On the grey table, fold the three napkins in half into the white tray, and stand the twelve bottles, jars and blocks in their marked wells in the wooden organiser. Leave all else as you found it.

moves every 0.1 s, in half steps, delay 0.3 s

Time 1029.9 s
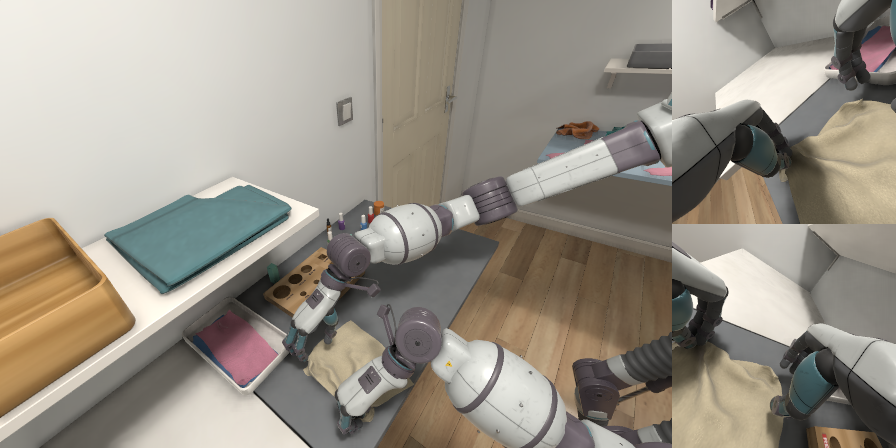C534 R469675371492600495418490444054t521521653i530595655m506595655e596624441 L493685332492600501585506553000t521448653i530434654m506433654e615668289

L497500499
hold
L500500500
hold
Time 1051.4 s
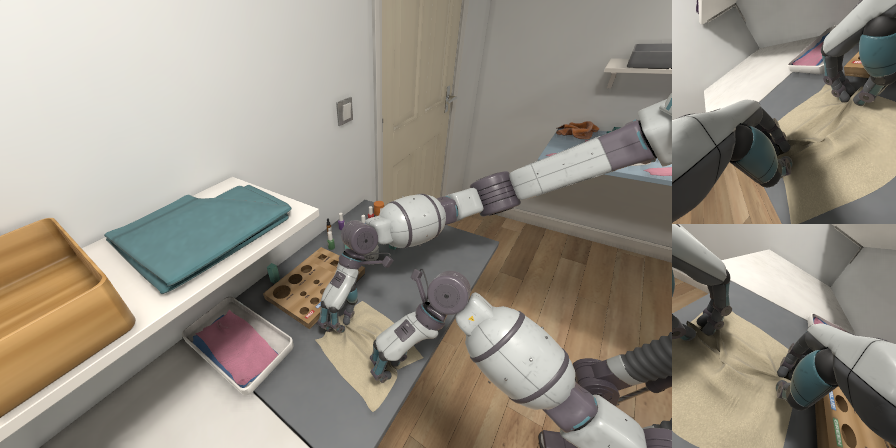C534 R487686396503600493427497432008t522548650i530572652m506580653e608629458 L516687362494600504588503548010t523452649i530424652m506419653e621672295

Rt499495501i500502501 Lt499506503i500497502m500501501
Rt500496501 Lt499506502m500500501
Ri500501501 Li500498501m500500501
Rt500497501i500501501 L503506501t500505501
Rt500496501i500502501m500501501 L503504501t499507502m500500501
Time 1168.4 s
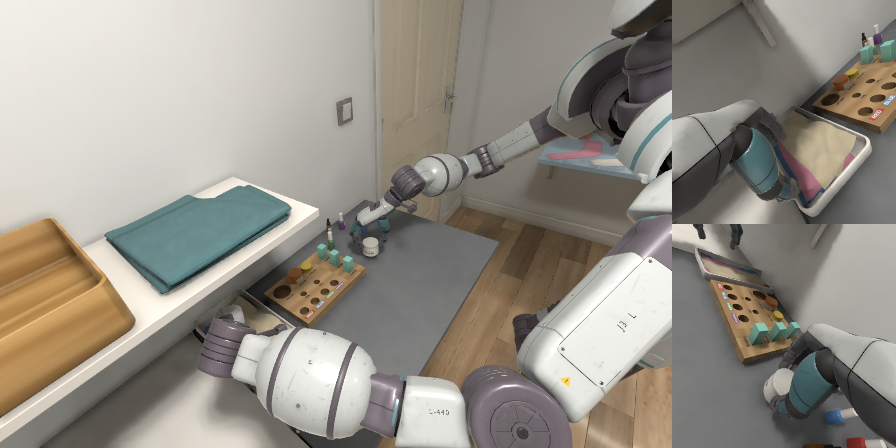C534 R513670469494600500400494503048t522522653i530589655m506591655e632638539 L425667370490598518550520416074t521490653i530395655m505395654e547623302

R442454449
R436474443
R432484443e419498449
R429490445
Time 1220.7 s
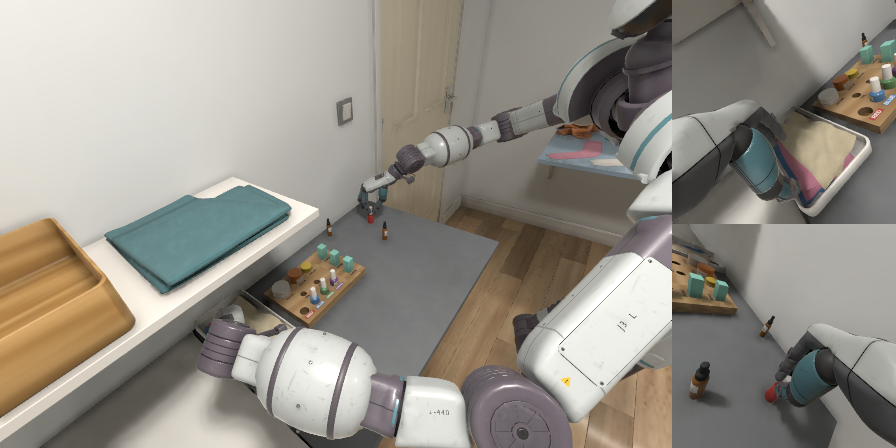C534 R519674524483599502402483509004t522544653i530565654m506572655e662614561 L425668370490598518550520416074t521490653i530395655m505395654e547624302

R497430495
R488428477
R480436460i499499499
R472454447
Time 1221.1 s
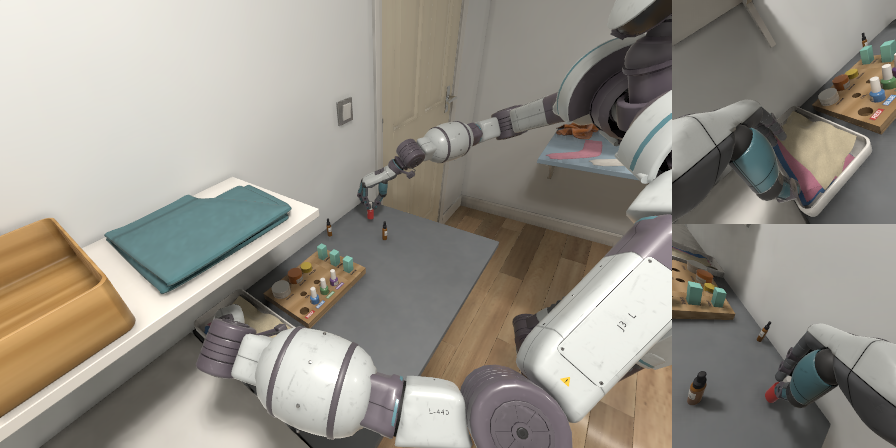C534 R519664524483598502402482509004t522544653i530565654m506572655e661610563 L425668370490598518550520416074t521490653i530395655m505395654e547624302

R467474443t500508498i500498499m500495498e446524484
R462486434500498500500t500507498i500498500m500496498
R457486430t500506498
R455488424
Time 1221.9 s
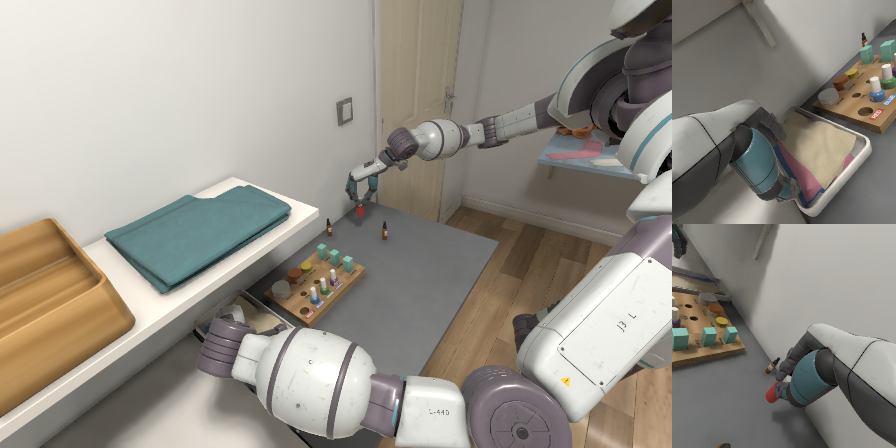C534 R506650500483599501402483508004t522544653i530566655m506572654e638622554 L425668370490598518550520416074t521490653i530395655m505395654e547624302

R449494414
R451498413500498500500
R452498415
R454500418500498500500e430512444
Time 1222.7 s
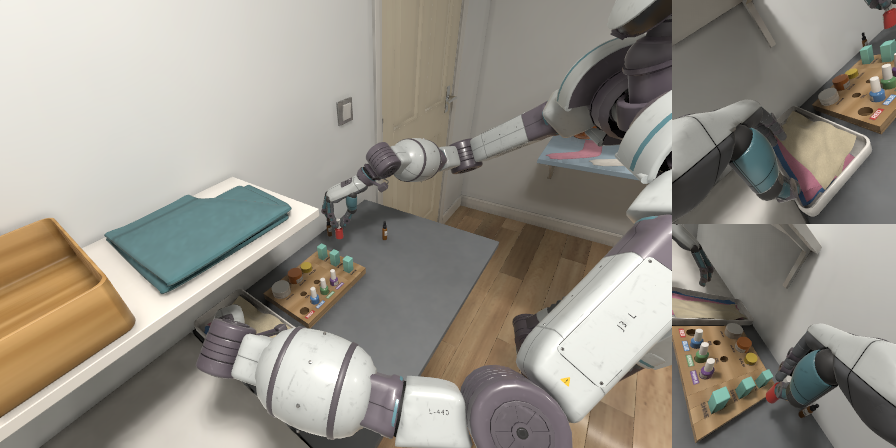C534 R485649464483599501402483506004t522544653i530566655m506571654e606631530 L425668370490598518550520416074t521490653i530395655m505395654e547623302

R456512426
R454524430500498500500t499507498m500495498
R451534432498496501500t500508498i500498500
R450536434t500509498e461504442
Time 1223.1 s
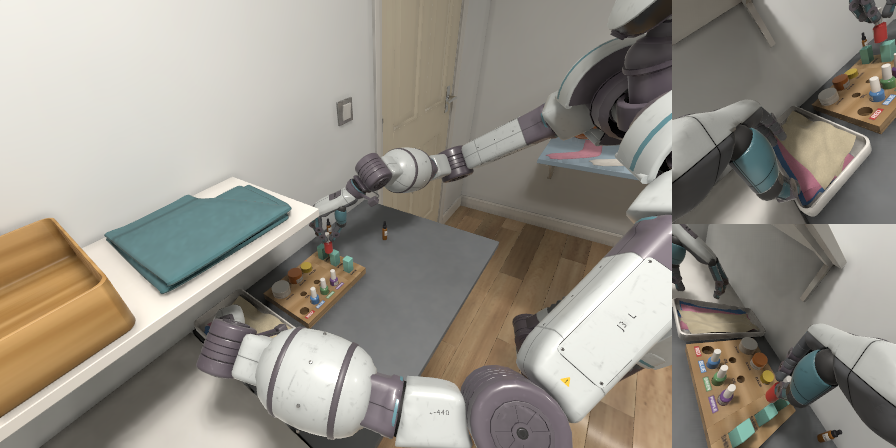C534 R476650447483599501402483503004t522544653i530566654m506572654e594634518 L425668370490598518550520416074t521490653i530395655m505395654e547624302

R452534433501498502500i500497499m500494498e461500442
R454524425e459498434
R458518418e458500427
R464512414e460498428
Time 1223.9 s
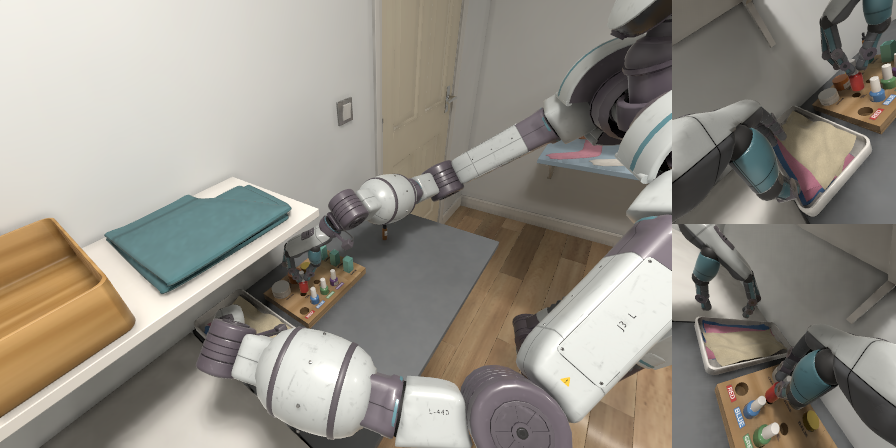C534 R457661415483599501401483501003t522545653i530565654m505571655e577634489 L425668370490598518550520416074t521490653i530395655m505395654e547624302

R507524489t499506498i500499500
R500520500
hold
hold
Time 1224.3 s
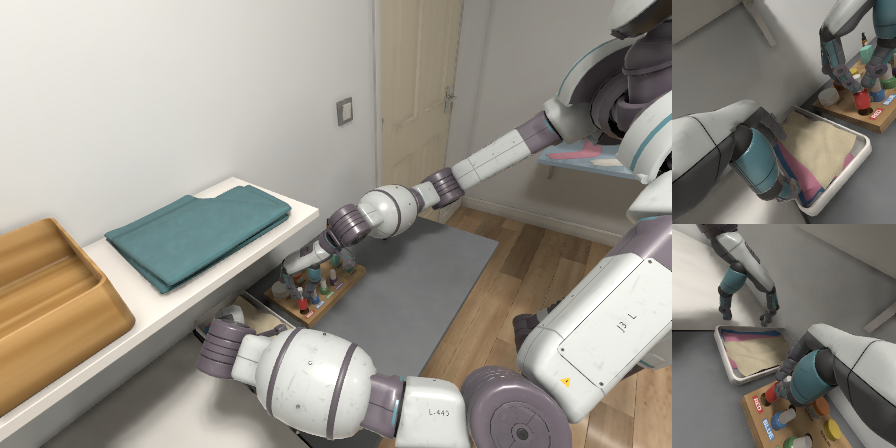C534 R459664405483598501402483501004t522545653i530566655m505571655e577637484 L425668370490598518550520416074t521490653i530395655m505395654e547624302

hold
hold
R500502500
hold
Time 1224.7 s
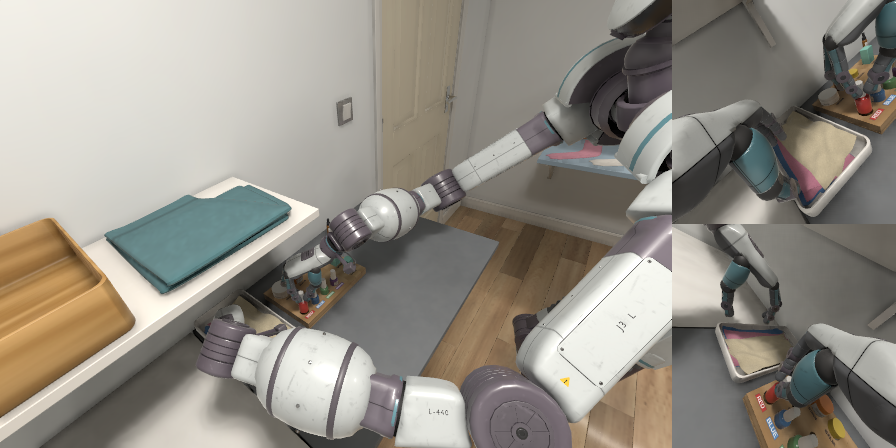C534 R459666405483598501402483501004t522544653i530565654m505571655e577637484 L425668370490598518550520416074t521490653i530395655m505395654e547624302

R499504498
hold
hold
R500500500
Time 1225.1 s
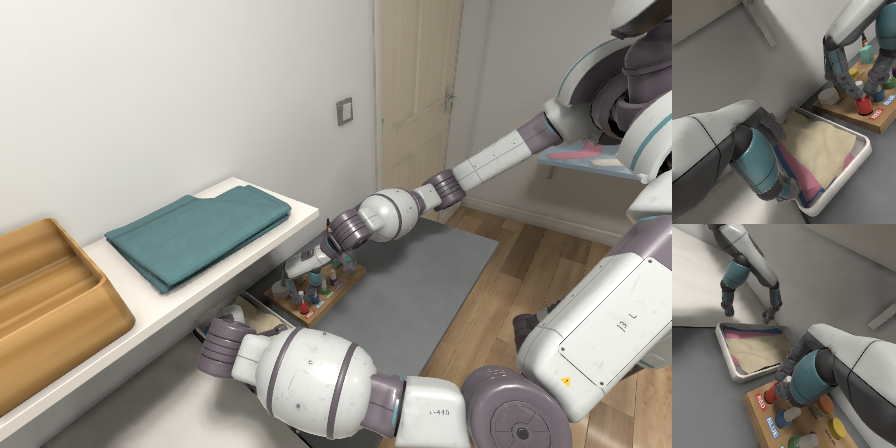C534 R459666405483598501402483501004t522544653i530565654m505571655e578637483 L425668370490598518550520416074t521490653i530395655m505395654e547624302

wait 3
R500500500
R500502500
hold
R500504500
R500506500
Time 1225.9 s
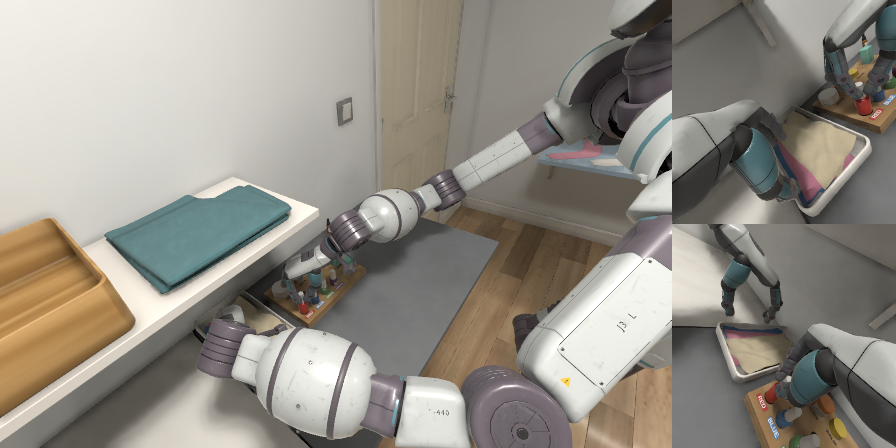C534 R459667405483598501402483501004t522544653i530565654m505571655e578637483 L425668370490598518550520416074t521490653i530395655m505395654e547624302

R500508500
R500510500
R500510500
R500512500
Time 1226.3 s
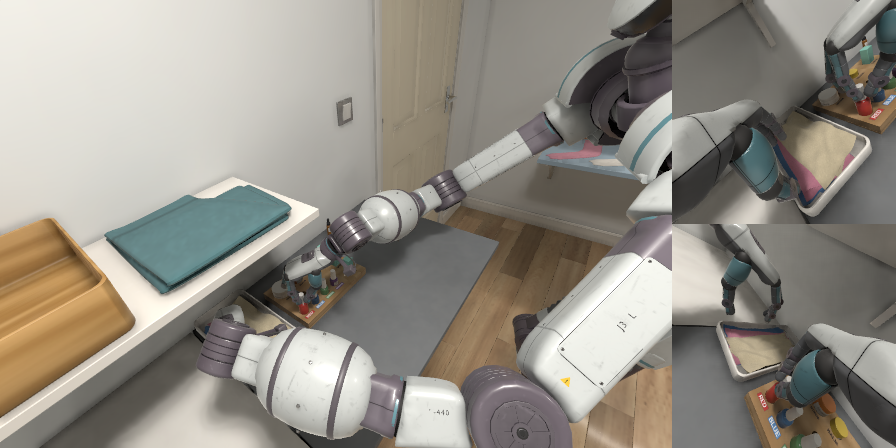C534 R459668405483598501402483501004t522544653i530565654m505571655e578638483 L425668370490598518550520416074t521490653i530395655m505395654e547624302

R500510500e500498504
R500512500
R500508500
hold
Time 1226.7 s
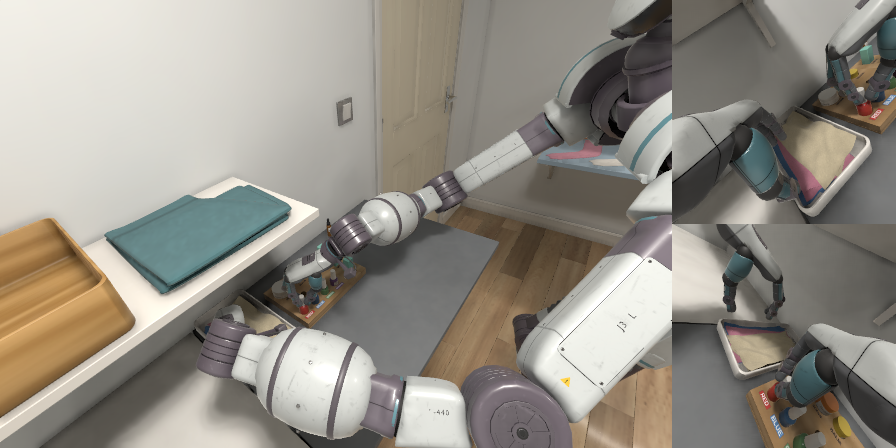C534 R459671405483598501402483501004t522544653i530565654m505571655e578638483 L425668370490598518550520416074t521490653i530395655m505395654e547624302

R500500500
hold
hold
Rt499503499m501497499
Rt501500500i500499500m500499500
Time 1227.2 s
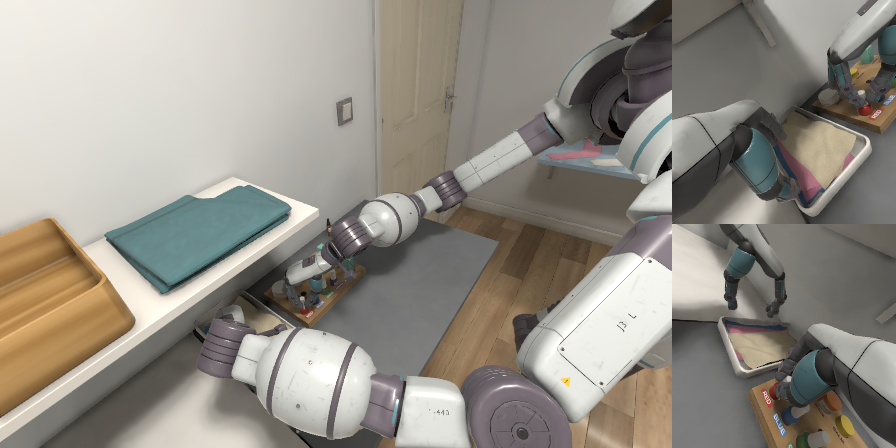C534 R459672405483598501402483501004t522544653i530565654m505571655e579638483 L425668370490598518550520416074t521490653i530395655m505395654e547624302

Rt500499500i500501500m500501500
hold
Rt500499500i500502500m500501500
Rt500499500i500502500m500501500
Rt500496500i500507500m500505500
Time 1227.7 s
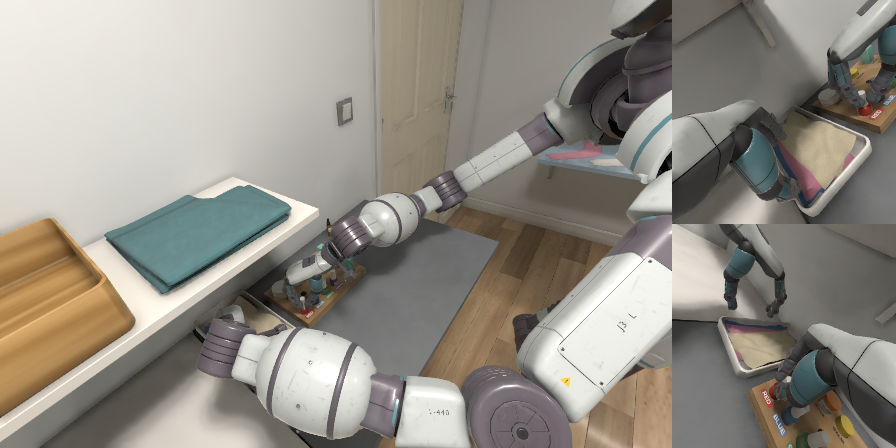C534 R459672405483598501402483501006t522542653i530566654m505572655e579638483 L425668370490598518550520416074t521490653i530395655m505395654e547624302

Rt500493500i500514500m500509499
Rt500492500i500513500
Rt500496500
Rm501501500
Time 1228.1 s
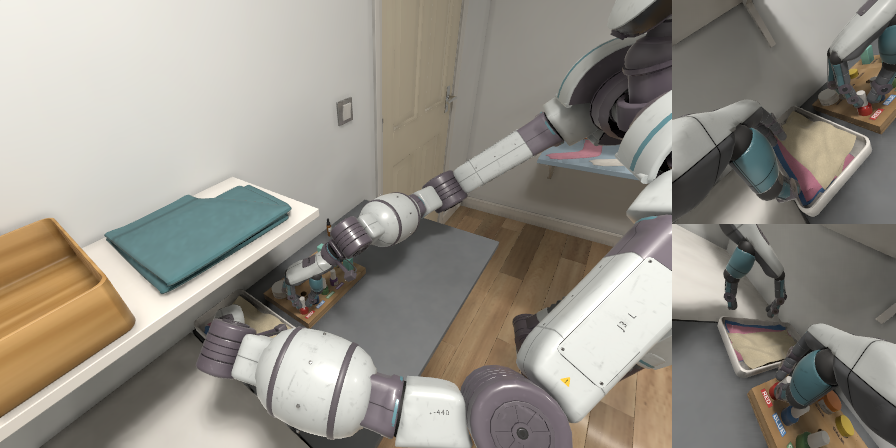C534 R459672405483598501402483501013t522540653i530571654m505576655e579638483 L425668370490598518550520416074t521490653i530395655m505395654e547624302

hold
hold
hold
R500476500
R501456502500498500500
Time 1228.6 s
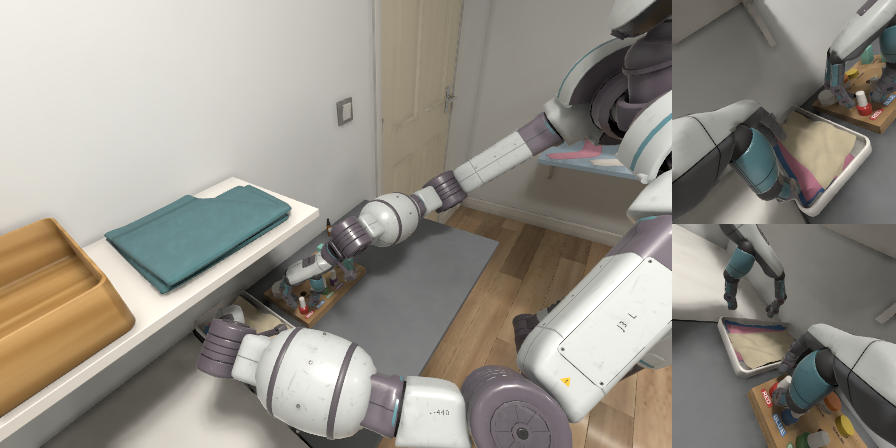C534 R459672405483598501402483501027t522534653i530582654m506582654e579638483 L425668370490598518550520416074t521490653i530395655m505395654e547624302

R503452512502494499500
R510468527504488500500
R517480562506482501500e516484572
R526488592507478500500t499499500e530482599
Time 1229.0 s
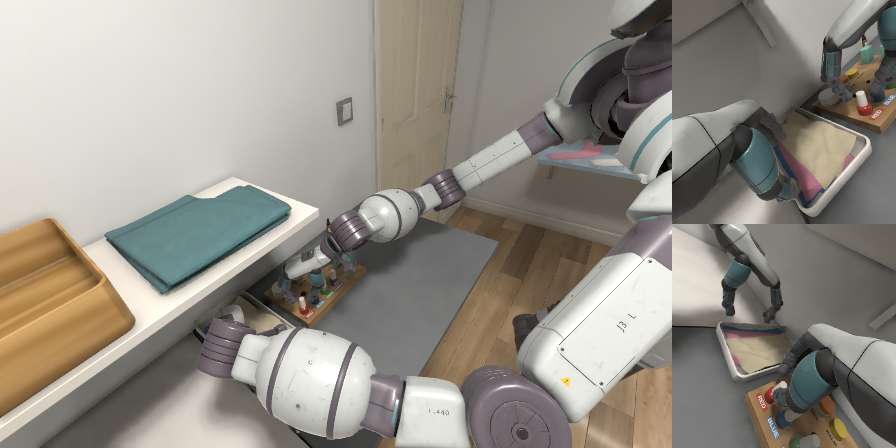C534 R459665406483598501402483499027t522534653i530582654m506582654e577636485 L425668370490598518550520416074t521490653i530395655m505395654e547624302

R529490607506476499500e537480606
R527490601506476499500i499501500m500501500e539478598
R524490596506478499500e539474589
R522488592506478499500i500501500e538470585
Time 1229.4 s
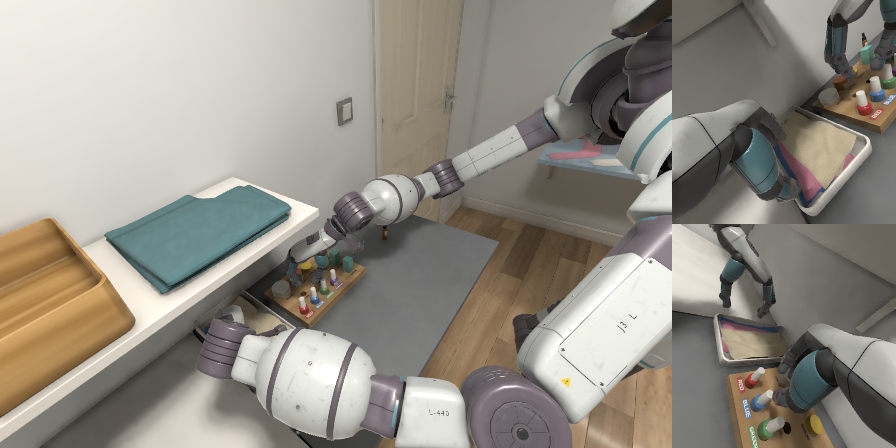C534 R464661422482598503403482484027t521534653i530582654m506582654e583633503 L425668370490598518550520416074t521490653i530395655m505395654e547624302

R520490593506478499500e538466580
R517492595507478500500e538464577
R517492595507480500500
R517496595506480499500t500499500i500501500m500501500
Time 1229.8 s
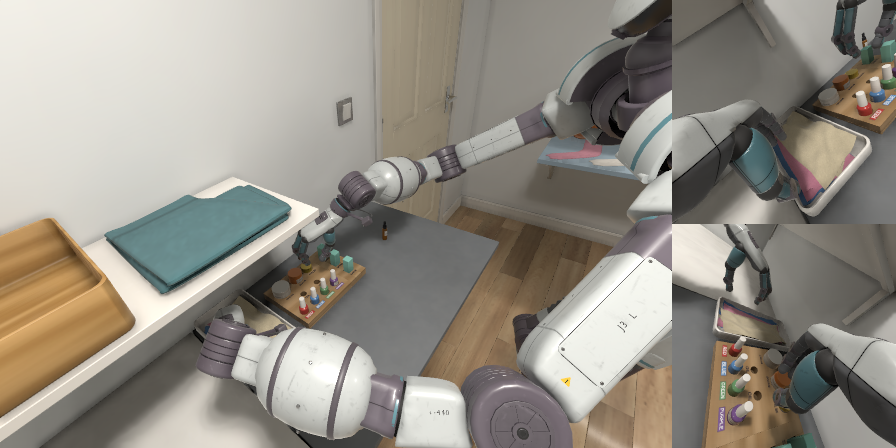C534 R469659442481598506407484467029t521534653i530583654m506583654e591627521 L425668370490598518550520416074t521490653i530395655m505395654e547624302

R516498594506478499500
R516498594509476499500t500499500
R517500595509476499500
R515500597507474500500t500499500m500501500
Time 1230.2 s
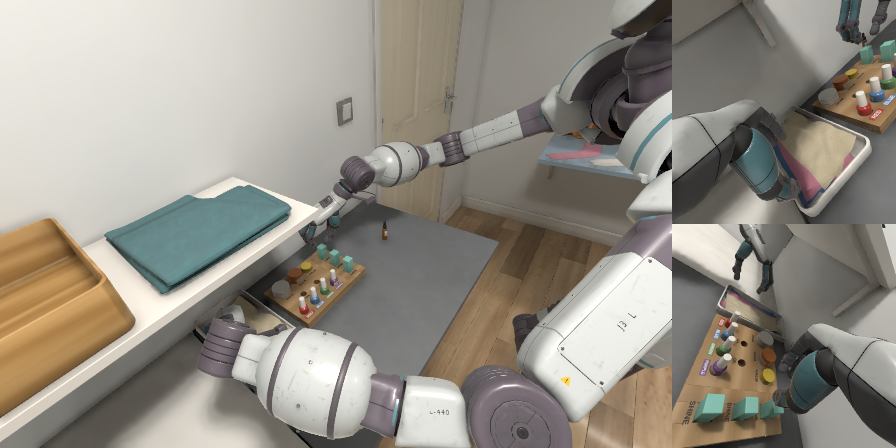C534 R472658462479597508413486452030t521533653i530583654m506583654e599620535 L425668370490598518550520416074t521490653i530395655m505395654e547624302

R515504597506474499500
R514502595509474499500i500501500e527460540
R510502592509474499500
R506504590509476499500
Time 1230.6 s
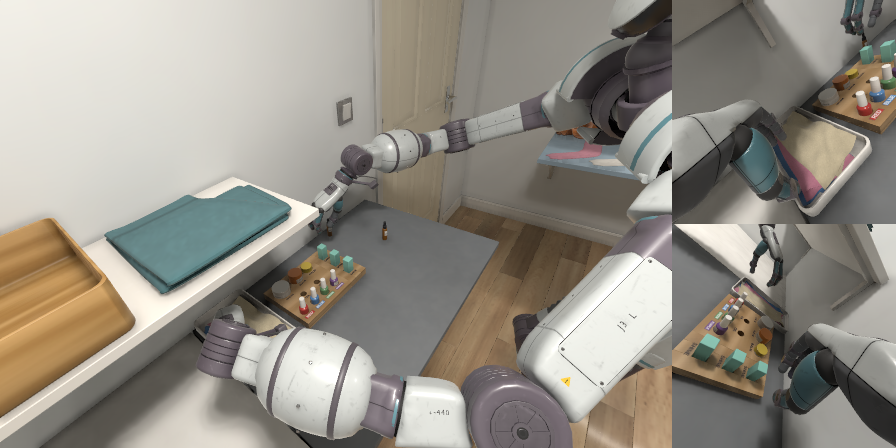C534 R475658483477597510424489436031t521532653i530584654m506584654e607612546 L425668370490598518550520416074t521490653i530395655m505395654e547624302

R501514582506480499500
R497522568504484500500
R498532539
R498534513502498499500
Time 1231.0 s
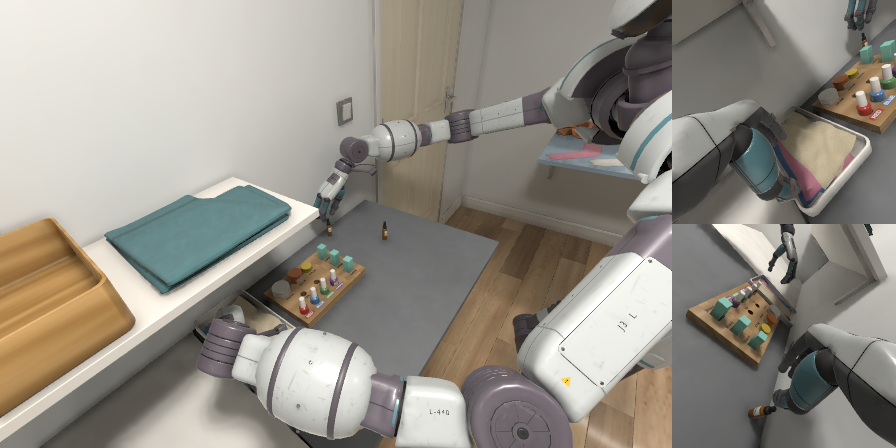C534 R477659501475596512436493423032t521532653i530584654m506584654e611607551 L425668370490598518550520416074t521490653i530395655m505395654e547624302

R500524500
hold
hold
hold
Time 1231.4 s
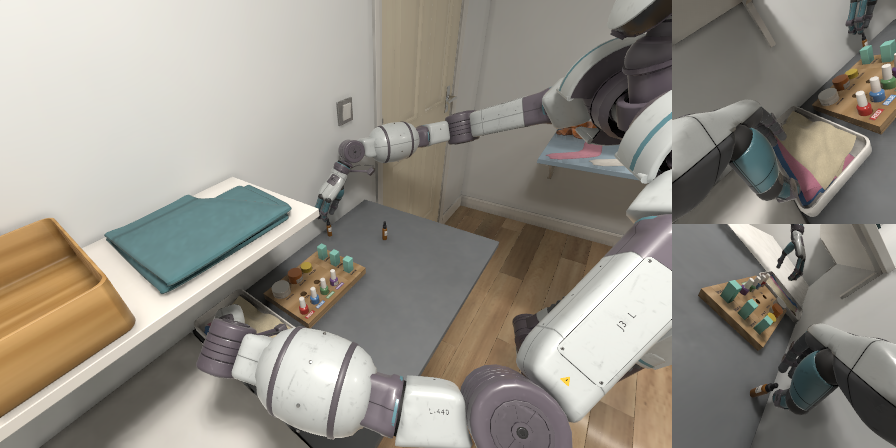C534 R476665506475596512439494421032t521532653i530585654m506584654e612609550 L425668370490598518550520416074t521490653i530395655m505395654e547624302

R500506500
R500514500
R502524499
R502530499i500499500
R502532499
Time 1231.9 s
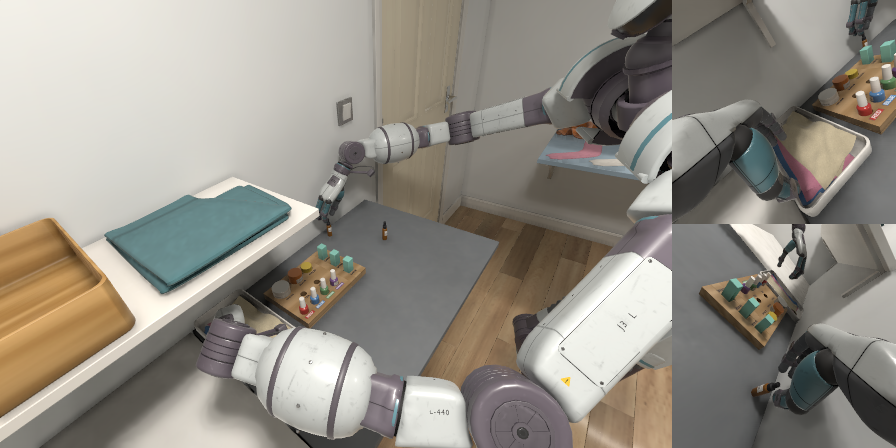C534 R476666506475596512439494421032t521532653i530585654m506584654e612609550 L425668370490598518550520416074t521490653i530395655m505395654e547624302

R502532499t500501500m500499500e501506497
R502534499
R500532500
R500526500
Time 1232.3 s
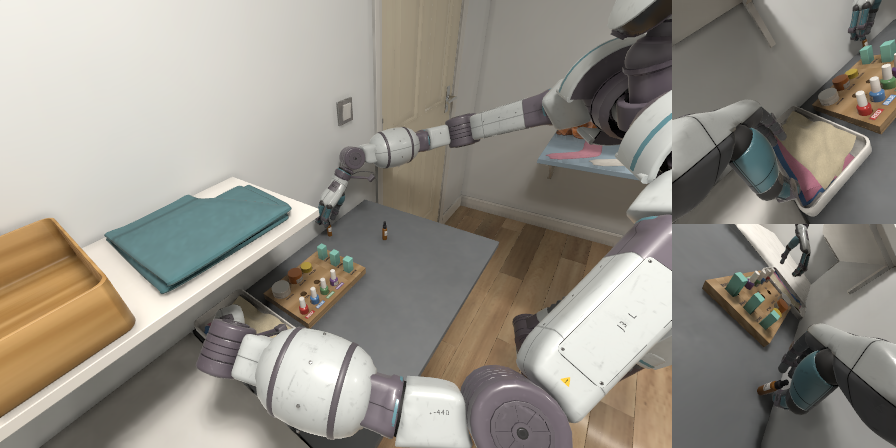C534 R477672506475596512439494421032t521532653i530584654m506584654e612612549 L425668370490598518550520416074t521490653i530395655m505395654e547624302

R500514500
R500506500
hold
hold
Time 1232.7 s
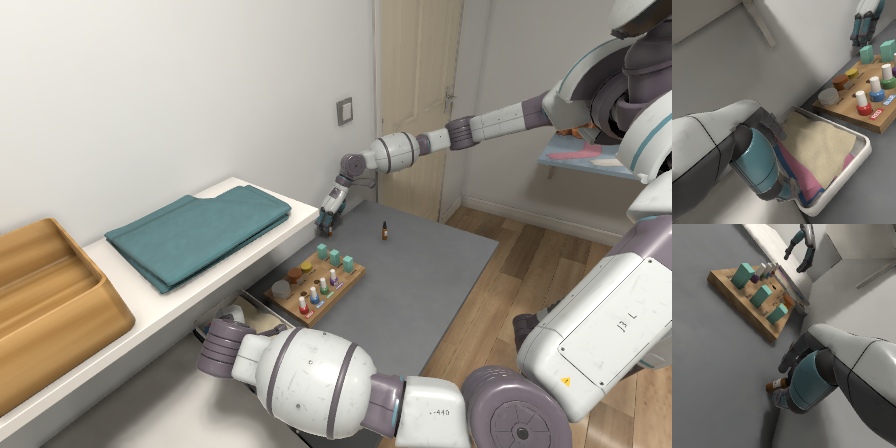C534 R477678506475596512439495421030t521533653i530584654m506583654e612614548 L425668370490598518550520416074t521490653i530395655m505395654e547624302

hold
Rt500504500i500497500m500497500
Rt500505500i500496500m500495500
Rt500505500i500496500m500495500
Rt500505500i500496500m500495500
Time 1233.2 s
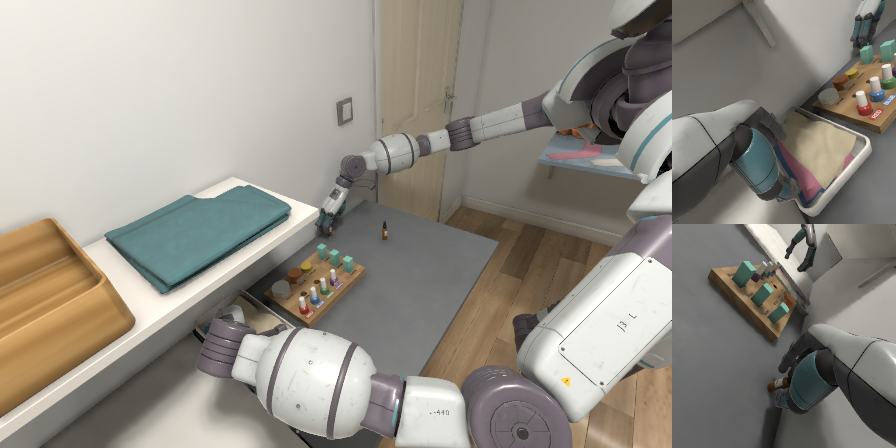C534 R477679506475596512439495421029t521534653i530583654m506583654e612614548 L425668370490598518550520416074t521490653i530395655m505395654e547624302

Rt500504500i500496500m500495500
Rt500504500i500495500m500495500
Rt500505500i500495500m500495500
Rt500500499i500495500m499500500
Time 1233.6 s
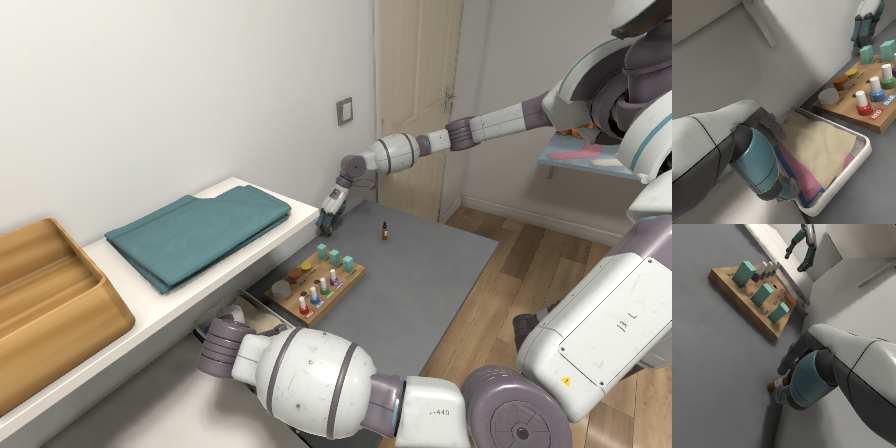C534 R477679506475596512439495421016t521540653i530577654m506576654e612614548 L425668370490598518550520416074t521490653i530395655m505395654e547624302

Rt500499500i500495500m500501500
Rt500503499i500499499m500498499
Rt501508499i500499499m500497499
Rt501509498i500498499m500496499
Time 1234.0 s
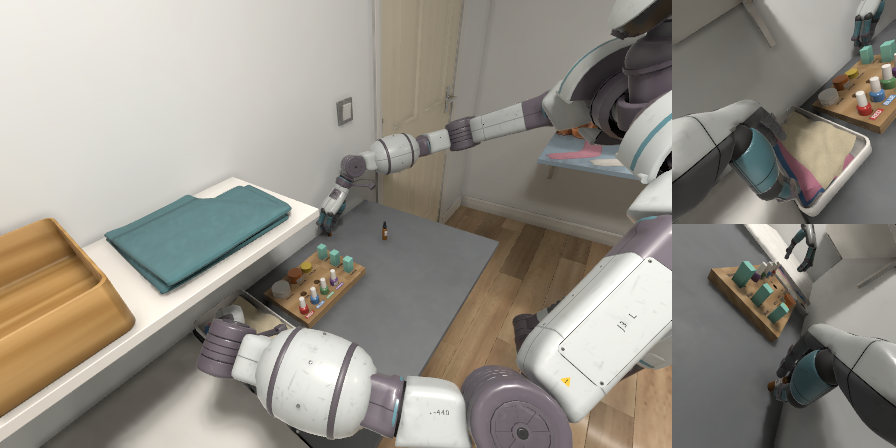C534 R477679506475596512439495421013t521540653i530572655m506575655e612614548 L425668370490598518550520416074t521490653i530395655m505395654e547624302

Rm500497499
hold
hold
R500480500i499496499
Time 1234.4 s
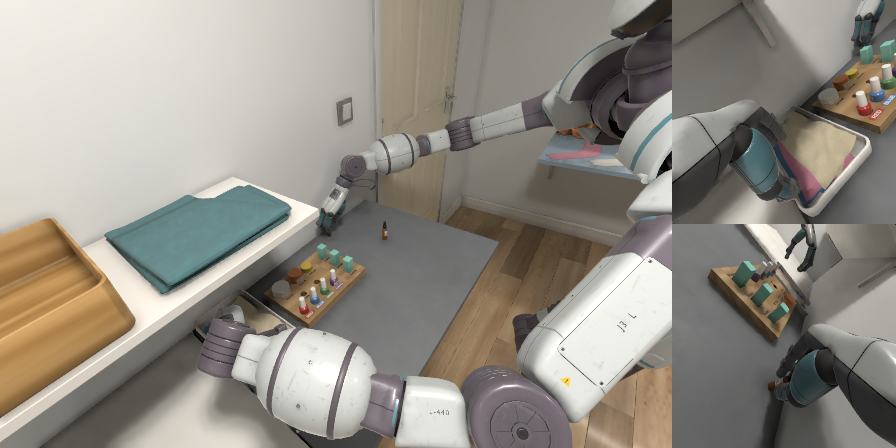C534 R477679506475596512439495421010t522543653i530573655m505574655e612614548 L425668370490598518550520416074t521490653i530395655m505395654e547624302

R500460500
R500440500m501496498
R503434493t500507498
R506430475
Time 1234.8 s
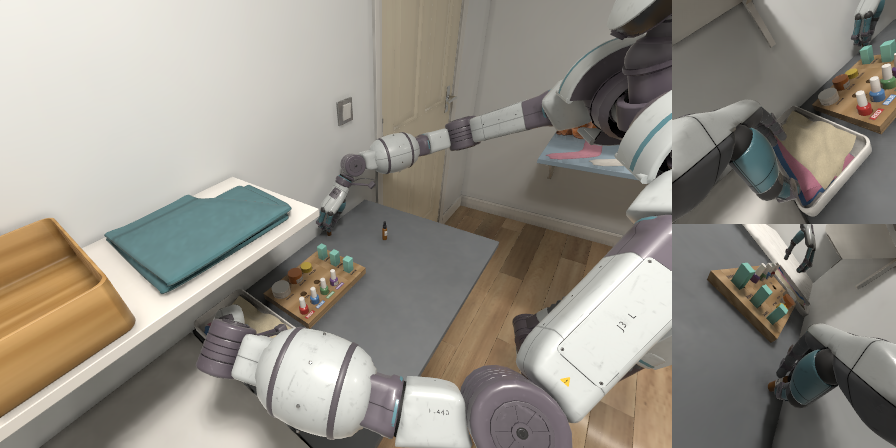C534 R477675506475596513439494421010t522543653i530573655m505574655e612612549 L425668370490598518550520416074t521490653i530395655m505395654e547624302

R508434453
R507450435e488482503
R501468429500502500500t500508498
R493480420500504500500i500496498
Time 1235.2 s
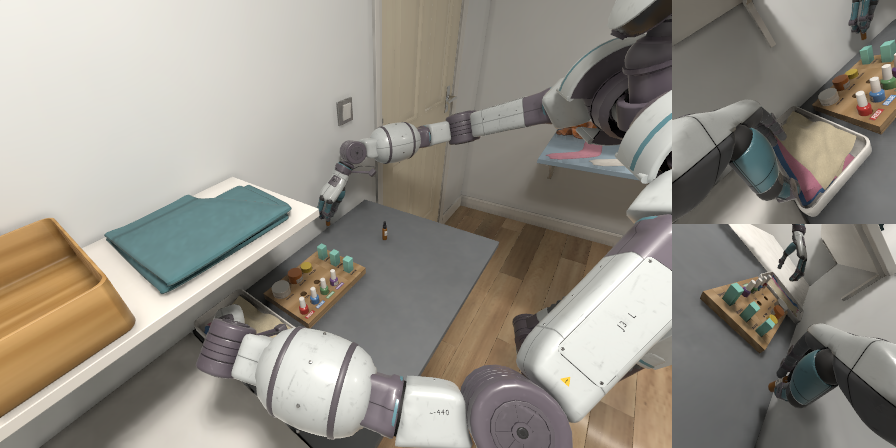C534 R478660501475596513439494421010t522543653i530572655m506573654e612608551 L425668370490598518550520416074t521490653i530395655m505395654e547624302

R489484413500504500500
R487488407m500496499
R486490405500504500500
R484494406500504500500e454508463
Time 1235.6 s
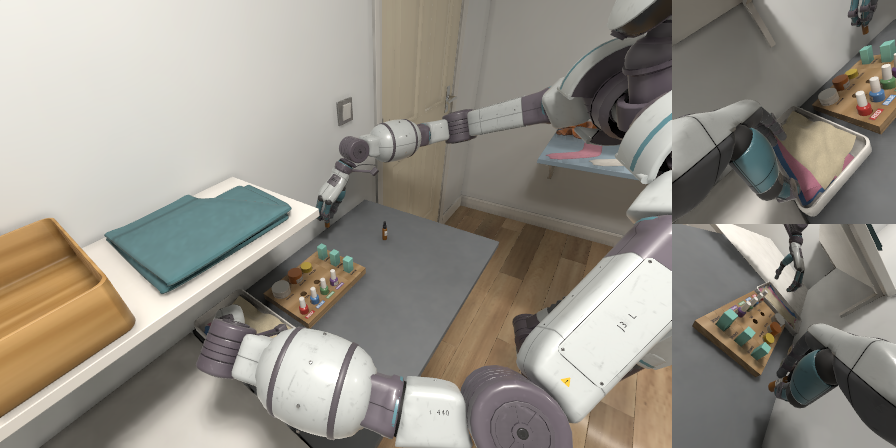C534 R477655485475596513437495422009t522543653i530572654m506573654e606607548 L425668370490598518550520416074t521490653i530395655m505395654e547624302

R484498406500504500500
R485500411500504500500
R486506410500504500500
R486508412501506502500
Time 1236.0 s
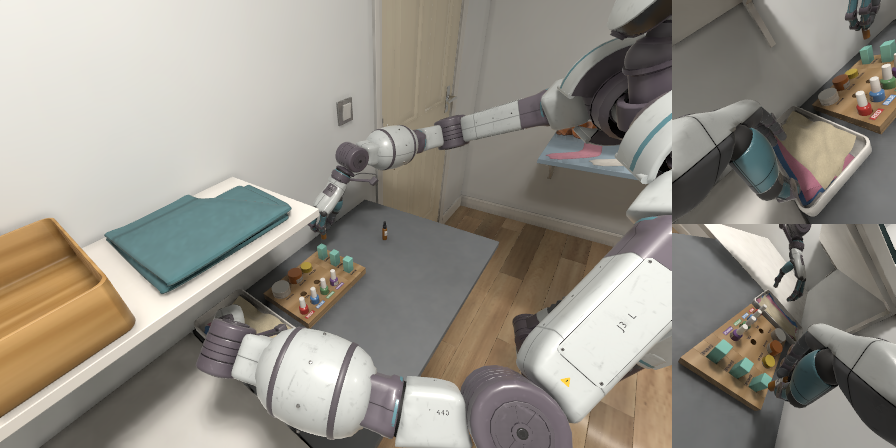C534 R474654465476596514435495424009t522543653i530572654m506573655e597610540 L425668370490598518550520416074t521490653i530395655m505395654e547624302

R484512413501506502500
R482524417498506501500
R480536423498504501500e466522446
R486552447500504500500
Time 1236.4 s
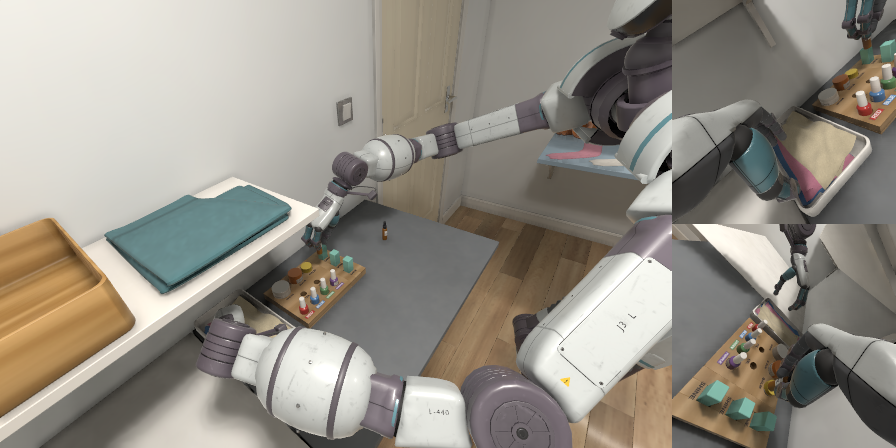C534 R471656446477596515432495427009t522543653i530572654m506573655e588614529 L425668370490598518550520416074t521490653i530395655m505395654e547624302

R494556475501502502500
R501554494
R502540499
R500518500
